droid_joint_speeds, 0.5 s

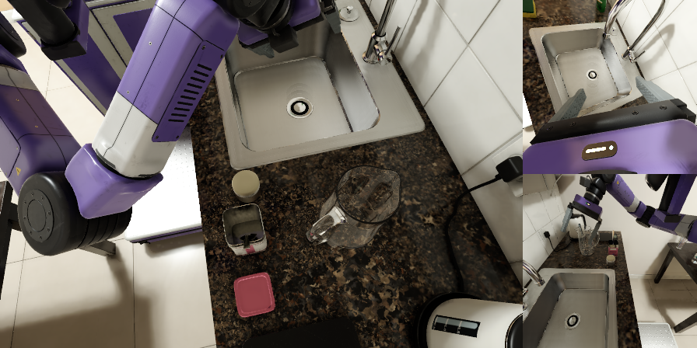R joints -24 81 -56 103 -84 88 -49, 408 547 1200, -45 43 -78, 19 90 39, 110. Torso joints 432. Camera 817 417 1565, -42 3 -91, 20 98 -6

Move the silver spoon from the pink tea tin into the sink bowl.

[0.09, 0.09, -0.06, 0.03, -0.02, 0.13, -0.06, 0.05, 0.000]
